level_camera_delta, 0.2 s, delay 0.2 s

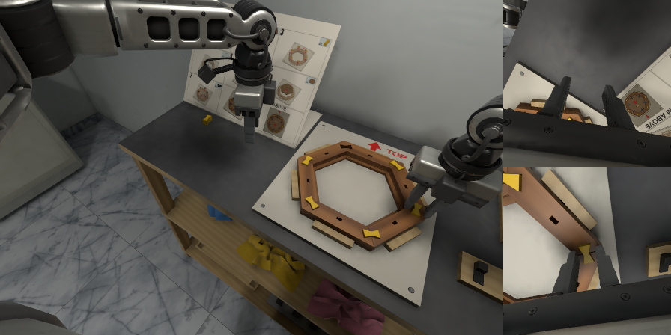R 331 396 250, 0 100 0, 83 0 -56, 24. L 1 334 414, 0 100 0, 17 0 99, 46. Base. Camera 444, 0 75 67, 100 0 0

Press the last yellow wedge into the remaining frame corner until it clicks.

R501460500500500500500 L500500500500500500500 B500500500
